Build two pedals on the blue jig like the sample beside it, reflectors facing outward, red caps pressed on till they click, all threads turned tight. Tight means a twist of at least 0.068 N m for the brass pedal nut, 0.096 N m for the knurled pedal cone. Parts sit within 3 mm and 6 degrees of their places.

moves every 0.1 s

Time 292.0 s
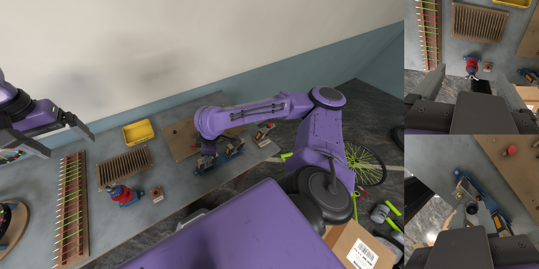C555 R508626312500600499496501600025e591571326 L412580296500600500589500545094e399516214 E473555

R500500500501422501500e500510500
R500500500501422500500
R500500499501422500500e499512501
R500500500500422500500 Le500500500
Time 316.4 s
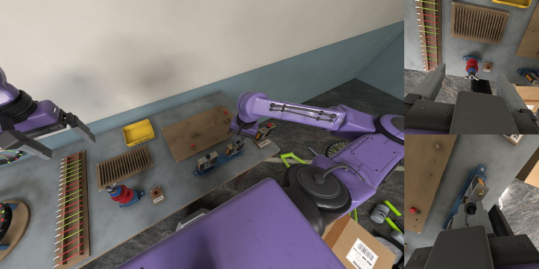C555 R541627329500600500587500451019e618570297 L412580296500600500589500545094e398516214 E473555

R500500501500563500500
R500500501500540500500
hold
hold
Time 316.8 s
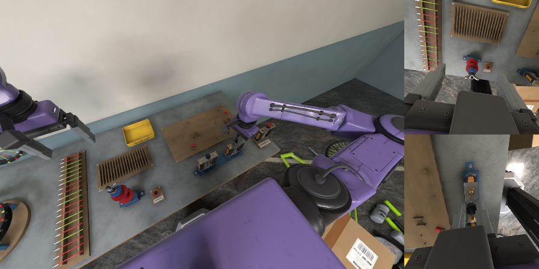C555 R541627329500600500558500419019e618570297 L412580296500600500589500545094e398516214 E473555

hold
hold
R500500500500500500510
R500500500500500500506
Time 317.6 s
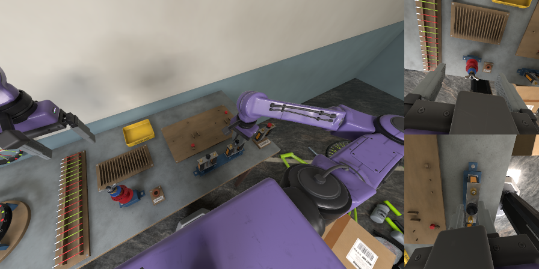C555 R541627330500600500573500432025e618570297 L412580296500600500589500545094e398516214 E473555

R500500500500429500500
R500500500500424500500
R500500500500423500500
R500500500500422500500
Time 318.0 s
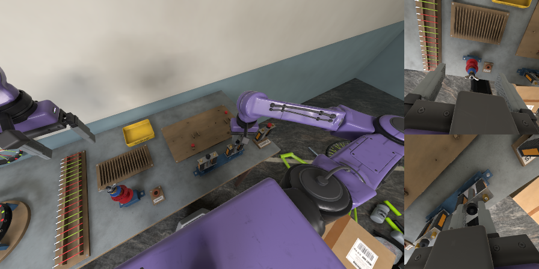C555 R541627330500600500600500507025e618571297 L412580296500600500589500545094e398516214 E473555

R500500500500422500500
R500500500500422500500
R500500500500422500500
R500500500500422500500
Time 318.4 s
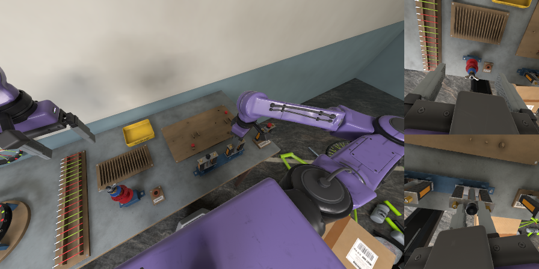C555 R541627330500600500560500580025e618571297 L412580296500600500589500545094e398516214 E473555

R500500500500422500500
R500500500500422500500
R500500499500422500500
R500500500500423500500e500498498
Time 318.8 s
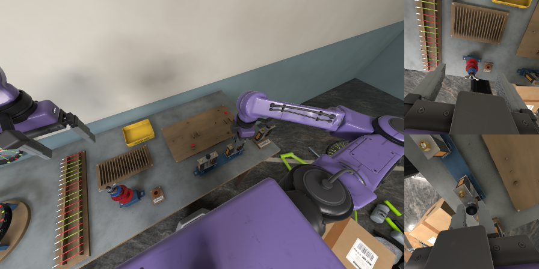C555 R541627329500600500478500598025e618572297 L412580296500600500589500545094e398516214 E473555

R500500500500423500500
R500500500500422500500
R500500500500422500500
R500500500500422500500
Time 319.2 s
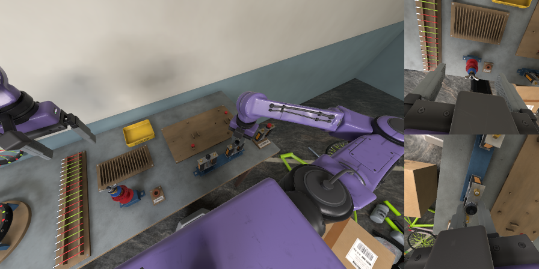C555 R541627330500600500412500548025e618572298 L412581296500600500589500545094e398516214 E473555

R500500500500422500500
R500499500500422501500
R500500500500422501500
R500500500500437500500
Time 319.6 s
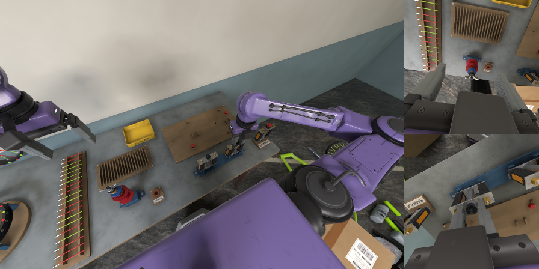C555 R541627330500600500406500465025e618572298 L412581296500600500589500545094e398516214 E473555

R501500500500460500500
hold
hold
hold
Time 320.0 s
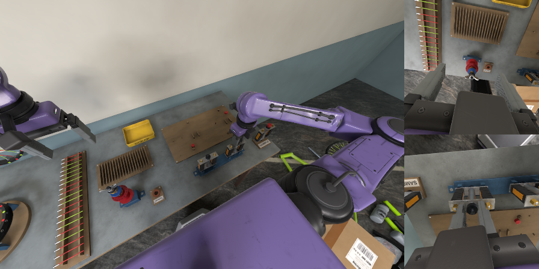C555 R541627330500600500418500443025e618572297 L412581296500600500589500545094e398516214 E473555

hold
R499500500500500500486
hold
R500500500
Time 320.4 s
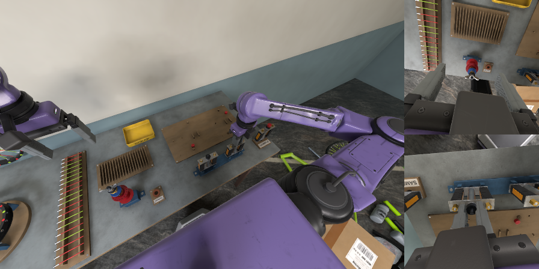C555 R541627330500600500418500443019e618572298 L412581296500600500589500545094e398516214 E473555

R500500500500515500500
R500500500501538500500
R500500500501559500500
R500500500500571500500
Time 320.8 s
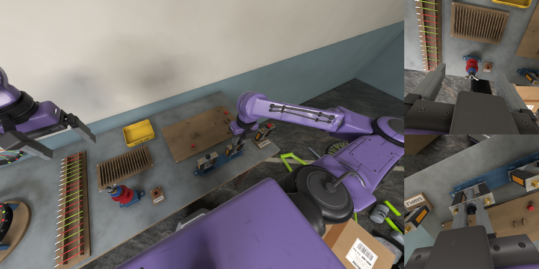C555 R541627329500600500402500481019e618572297 L412581296500600500589500545094e398516214 E473555

R500500500500575500500
R500500500500577500500
R500500500500577500500
R500500500500578500500
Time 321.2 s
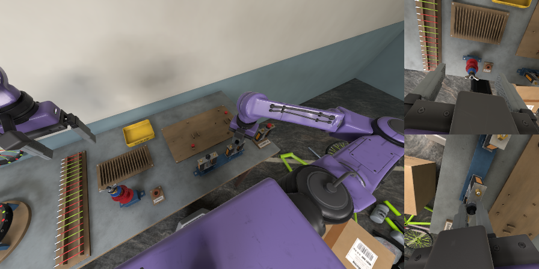C555 R541627329500600500420500560019e618572297 L412581296500600500589500545094e398516214 E473555

R500500500500578500500
R500500500500578500500
R500500500500578500500
R500500500500578500500
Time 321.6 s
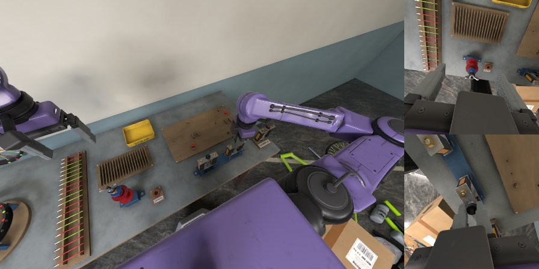C555 R541627329500600500494500600019e618572297 L412581296500600500589500545094e398516214 E473555

R500500500500578500500
R500500500500578500500
R500500500500578500500
R500500500500578500500
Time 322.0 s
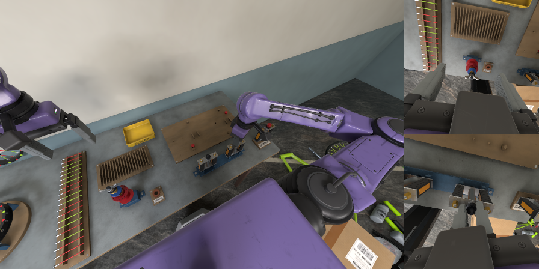C555 R541627329500600500571500570019e618572297 L412581296500600500589500545094e398516214 E473555

R500500500500578500500
R500500500500578500500
R500500500500578500500
R500500500500578500500
